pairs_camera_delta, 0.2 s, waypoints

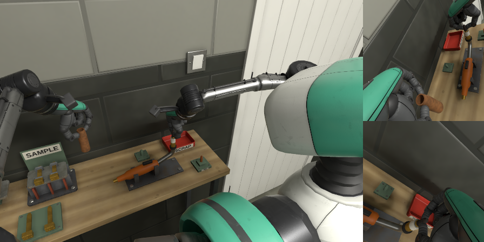R -25 50 799, 0 83 56, -38 -52 76, 0, tips 18 37 106, 19 56 108, 6 45 63, -10 43 56, -22 42 51. L -282 40 641, -1 83 56, -31 53 -79, 8, tips 16 -31 108, 18 -64 110, 6 -45 63, -10 -43 56, -22 -42 51. Base. Camera 639, 1 -83 -56

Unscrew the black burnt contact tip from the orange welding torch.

R: position x=-6 y=+2 z=+1 rotation rx=+0.0 ry=-21.5 rz=-14.3 grip=+1 thumb thumb_x=+4 thumb_y=+25 thumb_z=-20 index index_x=+7 index_y=-26 index_z=-23 middle middle_x=+0 middle_y=+0 middle_z=+1 ring ring_x=+0 ring_y=+0 ring_z=+0 little little_x=+1 little_y=-1 little_z=+1 | L: position x=-2 y=+1 z=+2 rotation rx=-0.4 ry=+0.0 rz=-0.1 grip=-8 thumb thumb_x=+4 thumb_y=-27 thumb_z=-18 index index_x=+6 index_y=+27 index_z=-20 middle middle_x=+0 middle_y=+0 middle_z=+0 ring ring_x=+0 ring_y=+0 ring_z=+0 little little_x=+0 little_y=+0 little_z=+0 | base forward=+0 left=+1 turn_left=+0.0
